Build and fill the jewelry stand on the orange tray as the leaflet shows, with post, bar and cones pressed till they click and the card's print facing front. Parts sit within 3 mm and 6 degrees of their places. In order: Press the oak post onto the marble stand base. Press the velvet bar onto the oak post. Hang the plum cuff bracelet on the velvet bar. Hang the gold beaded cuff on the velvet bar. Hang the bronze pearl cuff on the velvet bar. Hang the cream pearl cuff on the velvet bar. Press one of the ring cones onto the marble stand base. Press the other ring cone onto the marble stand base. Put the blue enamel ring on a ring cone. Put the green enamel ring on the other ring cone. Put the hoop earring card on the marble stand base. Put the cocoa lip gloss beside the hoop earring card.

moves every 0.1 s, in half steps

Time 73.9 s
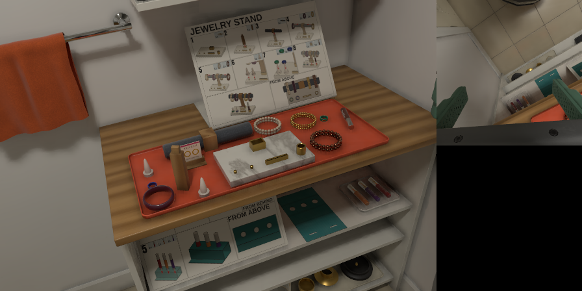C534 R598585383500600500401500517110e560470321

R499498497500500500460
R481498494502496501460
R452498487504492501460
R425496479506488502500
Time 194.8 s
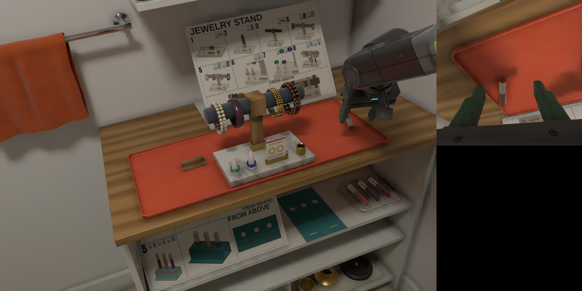C534 R574621449497590544400498498062e585517347

R517494585480514496500
R507504569484510497500
R504520547490506497500
R504522528496504499500
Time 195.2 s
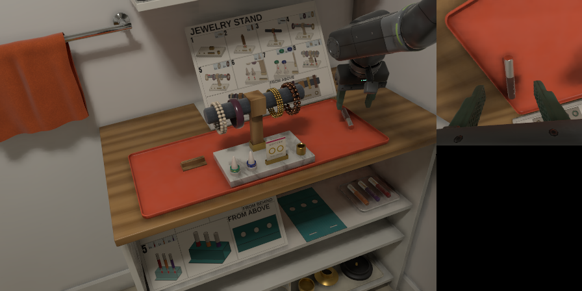C534 R576621463502594533400500506062e581521365

R501510511
hold
hold
hold
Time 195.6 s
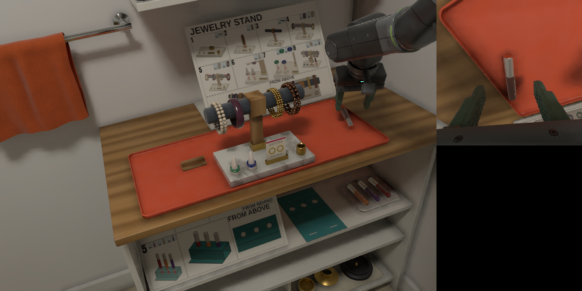C534 R576624466503595532400500507062e581522367

hold
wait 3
R500506500500500500467
R499516502
R501520504
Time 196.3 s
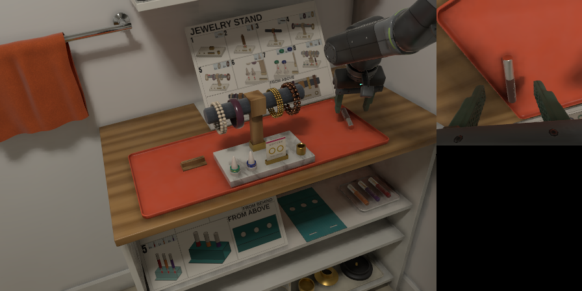C534 R576626466503595532400500507062e580523368

R500518506
R500518506
R501518504
R501518504
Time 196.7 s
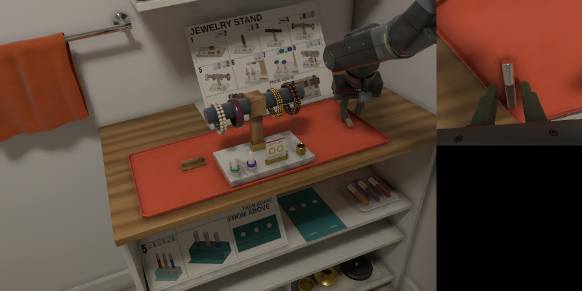C534 R576631468503595532400500507029e579524372

R500518506
R500518506
R503518505
R503518505
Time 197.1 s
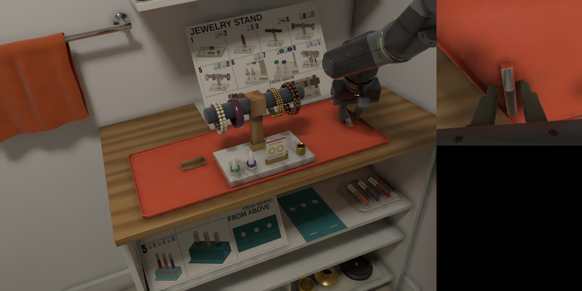C534 R576635469503595532400500507029e579526375

R501514504
R499508502
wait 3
R501498498500500500479
hold
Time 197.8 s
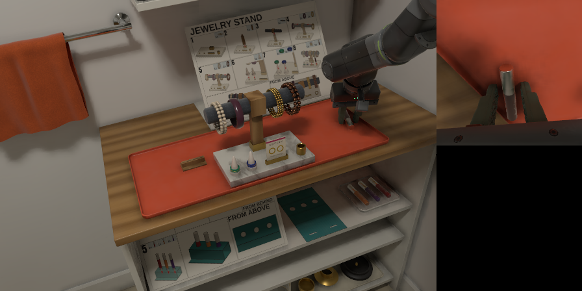C534 R576637470503595532400500507029e578527377

hold
hold
hold
hold
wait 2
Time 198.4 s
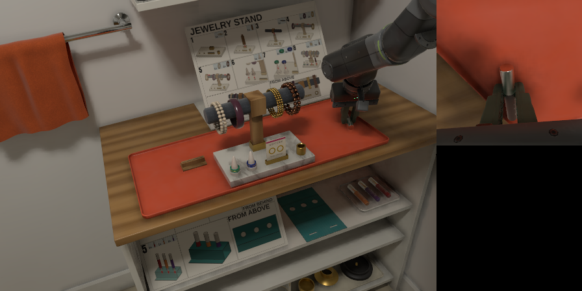C534 R576637470503595532400500507014e578527377

R499478491496504505500
R495460484489508509500
R489464474481512513500
R484476465476516517500
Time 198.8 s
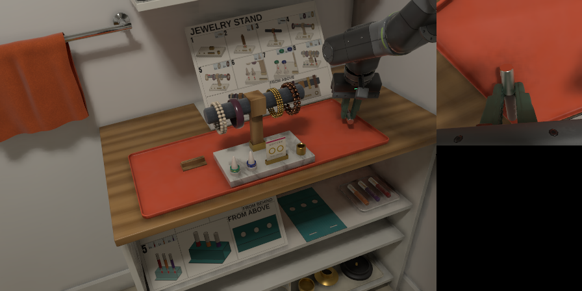C534 R575631467498597525401495513014e580525374

R482482463474518521500
R482484463474520521500
R481486460473520521500
R479486460473518521500
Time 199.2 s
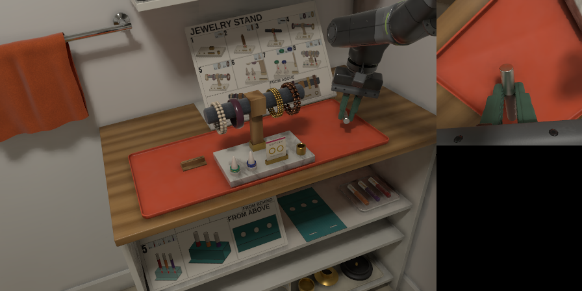C534 R570627458483598504407482532014e581525374

R479486460473518521500
R478484462473518521500
R478484462473518521500
R478486464474518521500
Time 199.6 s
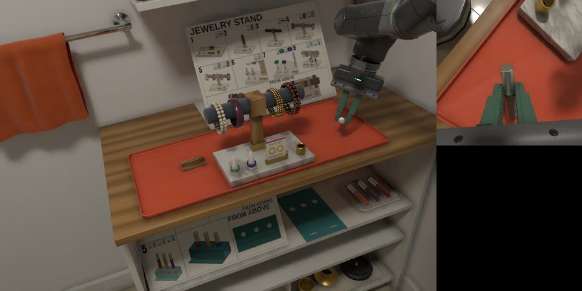C534 R565624450467594488416476549014e583525374

R478484464474518521500
R475482465473518521500
R475482467473518521500
R472482468474518521500
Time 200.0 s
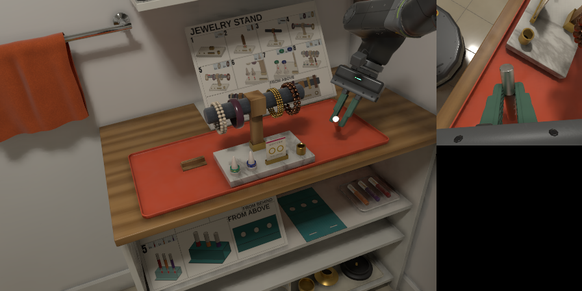C534 R560621443452585477426475563014e585525375

R471480472474518521500
R470478474474518521500
R467480477473518521500
R465478478473518519500
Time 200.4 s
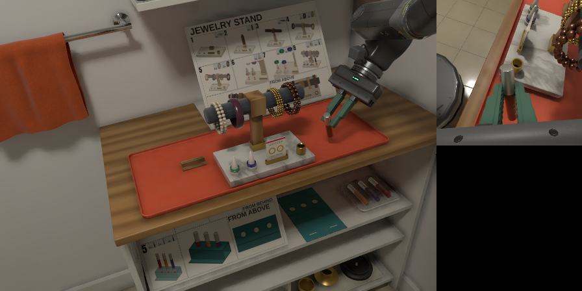C534 R552616437434569469442480579014e586526376

R466478483475518519500
R465476485474518521500
R464478487474520521500
R464478489474518521500
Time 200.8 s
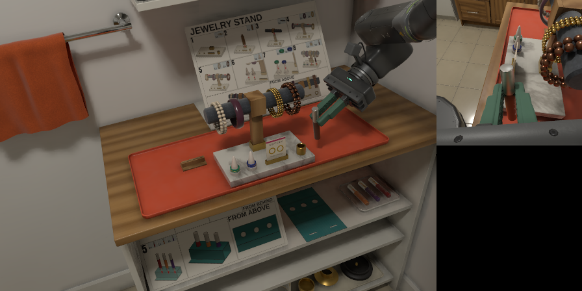C534 R544612435422553468455487588014e587526377

R464478489474518521500
R465484491475518519500
R471496493481514515500
R481510494486510510500
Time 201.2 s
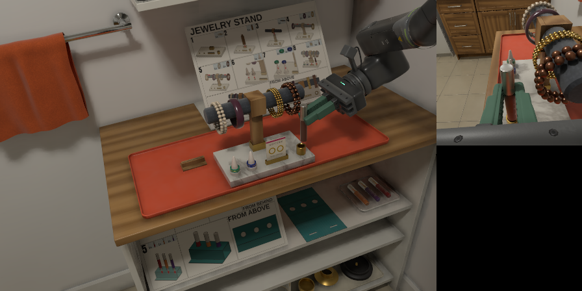C534 R536610433411535471468499595014e587527379

R491510495494506506500
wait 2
R501498498
hold
R501502498
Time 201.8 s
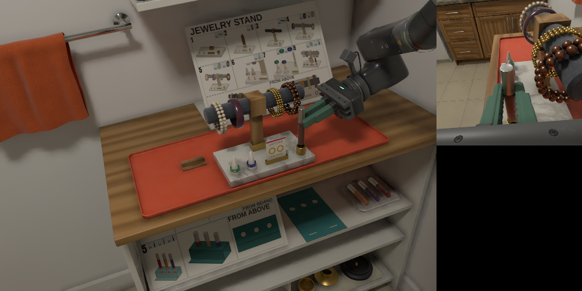C534 R535611433410532472470500595014e587528380

R501506498500498500500
R501508498
R501508498
R501508498
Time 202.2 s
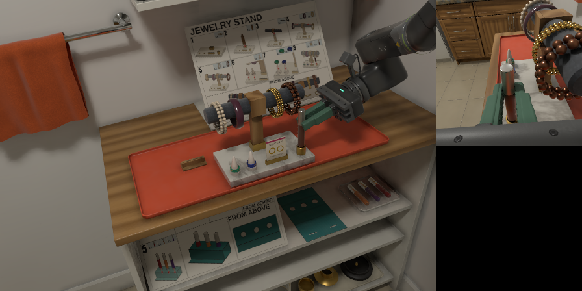C534 R535613433410532471469500595014e587528381

R501508498
R501508498
R501508498
R501508498
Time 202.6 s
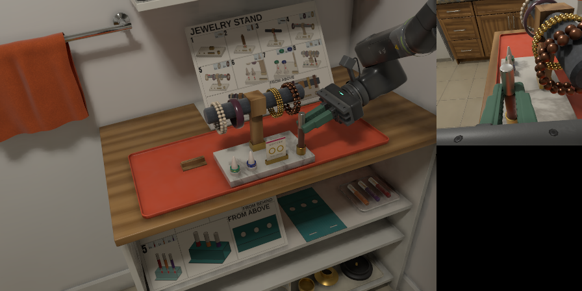C534 R536614433410532471469500595014e587529383

R501508498
R501508498
R501508498
R501508498
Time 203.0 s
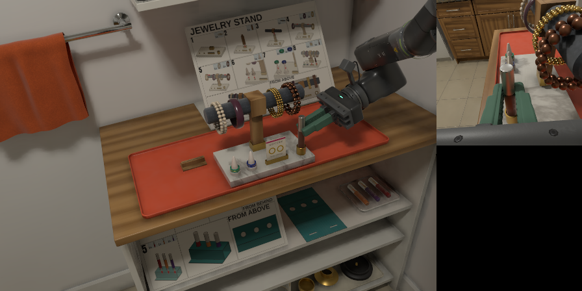C534 R536617433410532471469500595014e587530384

R501508498
hold
hold
hold
R501498498500500500521
